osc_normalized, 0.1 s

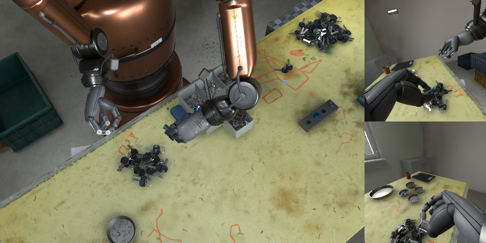R 479 -179 163, 67 33 -66, 39 -92 -7, 0, tips 14 32 90, 16 45 92, 6 37 61, -9 34 54. L 532 -54 135, -51 -37 -77, -43 89 -15, 0, tips 13 -30 105, 13 -50 106, 6 -37 57, -8 -35 50. Camera 918 -171 913, -44 17 -88, 46 89 -6

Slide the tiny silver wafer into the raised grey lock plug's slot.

[0.012, -0.074, -0.029, -0.066, 0.087, 0.031, 1.00, 0.000, 0.000, 0.000, 0.000, 0.000, 0.000, 0.000, 0.000, 0.000, 0.000, 0.000, 0.000, 0.006, 0.009, -0.002, 0.000, 0.000, 0.000, 0.99, 0.000, 0.000, 0.000, 0.000, 0.000, 0.000, 0.000, 0.000, 0.000, 0.000, 0.000, 0.000]
